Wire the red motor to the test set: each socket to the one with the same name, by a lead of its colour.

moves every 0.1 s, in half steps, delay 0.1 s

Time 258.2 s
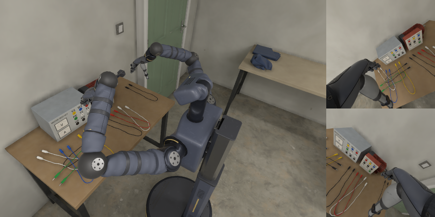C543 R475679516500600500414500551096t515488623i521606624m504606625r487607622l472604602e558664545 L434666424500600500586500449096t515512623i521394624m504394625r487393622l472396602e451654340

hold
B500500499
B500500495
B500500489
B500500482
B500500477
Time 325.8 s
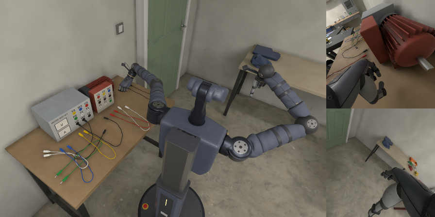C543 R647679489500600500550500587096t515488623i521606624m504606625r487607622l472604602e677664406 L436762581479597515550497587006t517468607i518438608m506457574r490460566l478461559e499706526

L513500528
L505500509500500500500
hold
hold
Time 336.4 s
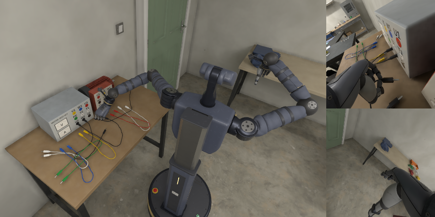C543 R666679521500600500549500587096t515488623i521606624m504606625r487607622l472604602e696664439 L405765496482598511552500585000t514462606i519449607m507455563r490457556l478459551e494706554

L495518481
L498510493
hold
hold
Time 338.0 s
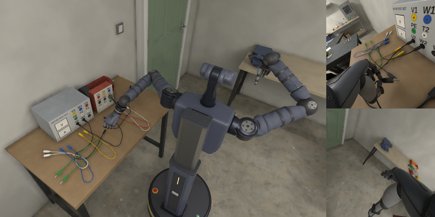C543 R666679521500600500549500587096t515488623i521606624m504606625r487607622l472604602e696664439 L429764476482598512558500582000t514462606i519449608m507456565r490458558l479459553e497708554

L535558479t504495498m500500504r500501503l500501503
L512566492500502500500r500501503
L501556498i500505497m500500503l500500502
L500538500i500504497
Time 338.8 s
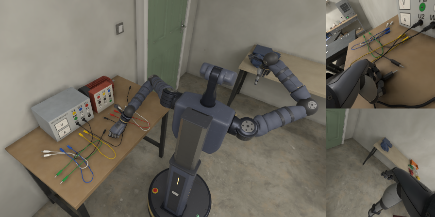C543 R666679521500600500549500587096t515488623i521606624m504606625r487607622l472604602e696664439 L434779473483598513559500581011t516471608i518435608m507456572r490459564l479461558e498717552

Lt500510499r500500502
Ll500500501
hold
L500498500
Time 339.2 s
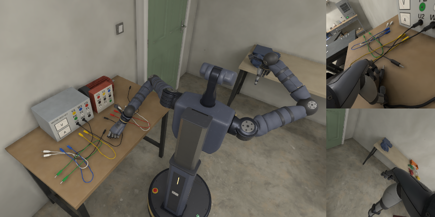C543 R666679521500600500549500587096t515488623i521606624m504606625r487607622l472604602e696664439 L434779473483598513559500581025t516481607i516425608m507456574r490459566l479461560e498717552

L501490498
L504482498
L511472493
L516464490
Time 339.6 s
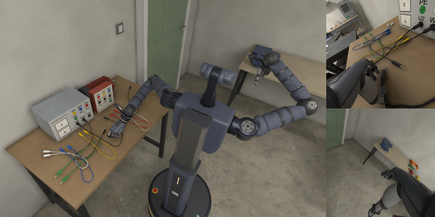C543 R666679521500600500549500587096t515488623i521606624m504606625r487607622l472604602e696664439 L434776473483598513559500581026t517481607i516425608m507456574r490459566l479461560e498716553

L520460485
L521464483
L520472485
L513480490
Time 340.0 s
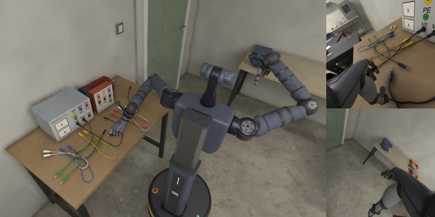C543 R666679521500600500549500587096t515488623i521606624m504606625r487607622l472604602e696664439 L438768470482598513559500581026t517481607i516425608m507456574r490459566l479461560e497714553

L507490495
hold
hold
Lt500496500i500505500
Lt501488500i502512500
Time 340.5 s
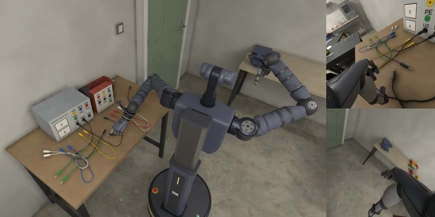C543 R666679521500600500549500587096t515488623i521606624m504606625r487607622l472604602e696664439 L440766469483598513559500581026t517481607i516425608m507456574r490459566l479461560e497714553

Li502512500
Li501506500
Lt500498500
Lt500501498i501506497m500500499r500500499l500500499
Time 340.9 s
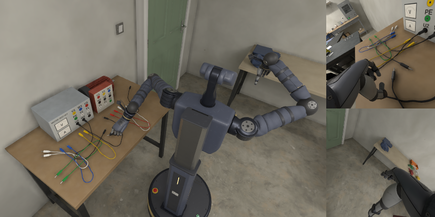C543 R666679521500600500549500587096t515488623i521606624m504606625r487607622l472604602e696664439 L440766469483598513559500581009t517470607i518437608m507456574r490459566l479461560e497714553

Lt500504500i500501500m499500500r500500501l500500499
Lt500500499i500502499r500500501
Lt501491497i501507497m500500498r500500498l500500499
Lt500498500i499499500m500500501r500501500l500500501
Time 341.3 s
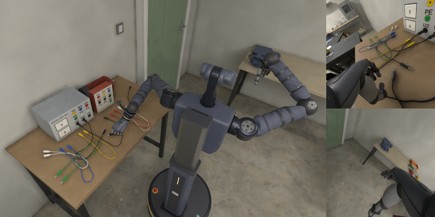C543 R666679521500600500549500587096t515488623i521606624m504606625r487607622l472604602e696664439 L440766469483598513559500581008t517471606i518440607m506456574r490460566l479461559e497714553

Lt500497499i500502499m500501500r500500499l501500500
Lt500502502i499495502m500500501r500500501l500500501
hold
L500496500
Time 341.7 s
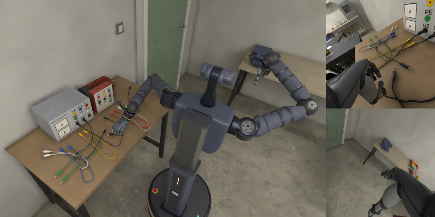C543 R666679521500600500549500587096t515488623i521606624m504606625r487607622l472604602e696664439 L440766469483598513559500581003t518467605i518441606m506457574r490460565l479461559e497714553

L501480498
L503466497
L504474498
hold
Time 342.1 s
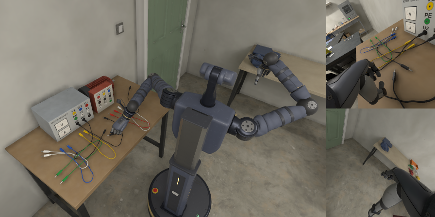C543 R666679521500600500549500587096t515488623i521606624m504606625r487607622l472604602e696664439 L440762469483598513559500581006t518468606i518438607m506456574r490460566l478461560e497713553

L500498500
hold
hold
R500496500 L500502500
R500488500e500488500 Le501496498
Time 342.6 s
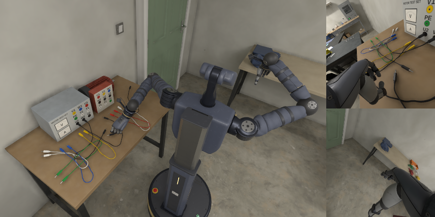C543 R666679521500600500549500587096t515488623i521606624m504606625r487607622l472604602e696664439 L440761469483598513559500581006t518468606i518438607m506456574r490460566l478461560e496713553

R500480500e500478500 Le501488498
R500472500e501472498 Le503480497
R498468499e501468498 L498502499e503478497
R500464500e500464500 Le503476497
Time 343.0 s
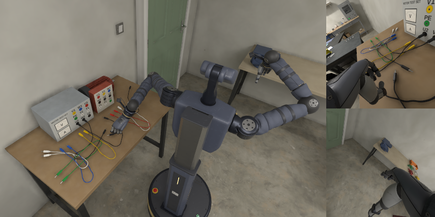C543 R666675522500600500549500587096t515488623i521606624m504606625r487607622l472604602e696660439 L440761469483598513559500581006t518468606i518438607m506456574r490460566l478461560e497710553

R500462500e500462500 Le503476497
R500460500e500462500 Le504476495
R500462500e501462498 Le504476495
R500466500e501464498 Le504478495
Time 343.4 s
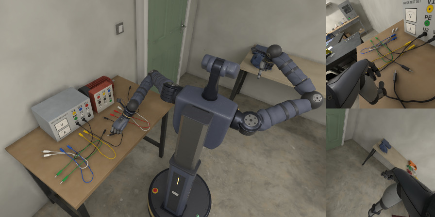C543 R666665522500600500549500587096t515488623i521606624m504606625r487607622l472604602e696650439 L440761469483598513559500581006t518468606i518438607m506456574r490460566l478461560e497704552

R501470498e501470498 L500498500e503482497
R501476498e500476500 Le503486497
R500482500e500482500
hold
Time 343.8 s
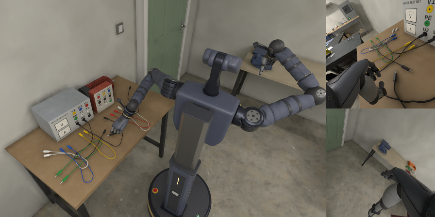C543 R666660521500600500549500587096t515488623i521606624m504606625r487607622l472604602e696644439 L440761469483598513559500581006t518468606i518438607m506456574r490460566l478461560e498701551

hold
hold
hold
L504494498
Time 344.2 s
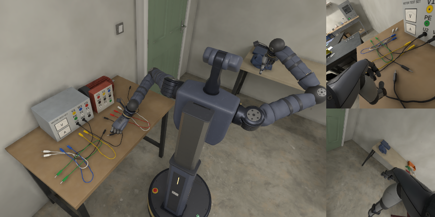C543 R666659522500600500549500587096t515488623i521606624m504606625r487607622l472604602e696644439 L440761469483598513559500581006t518468606i518438607m506456574r490460566l478461560e498701551

L514468488
L525444482
L518456487
L508484496
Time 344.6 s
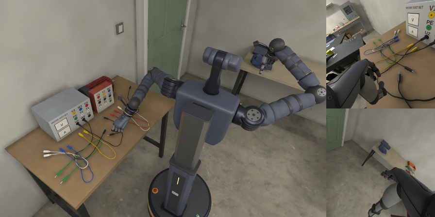C543 R666659522500600500549500587096t515488623i521606624m504606625r487607622l472604602e696644439 L443754466482598513559500581006t518468606i518438607m506456574r490460566l478461560e497700551

hold
hold
hold
R501498498 L498500499
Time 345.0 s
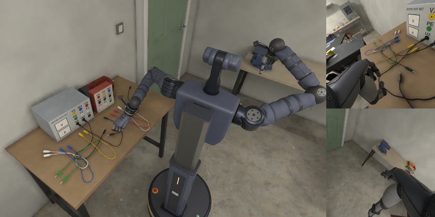C543 R666659522500600500549500587096t515488623i521606624m504606625r487607622l472604602e696644439 L444753466483598513559500581006t518468606i518438607m506456574r490460566l478461560e497699551

hold
R500496500
R500494500e500494500 Le500496500
R500494500e500492500
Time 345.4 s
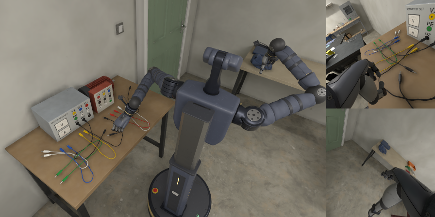C543 R666658521500600500549500587096t515488623i521606624m504606625r487607622l472604602e696643439 L444753466483598513559500581006t518468606i518438607m506456574r490460566l478461560e497699551

R498494499e500492500
R498494499e500494500
R500492500e500492500
R500490500e500490500
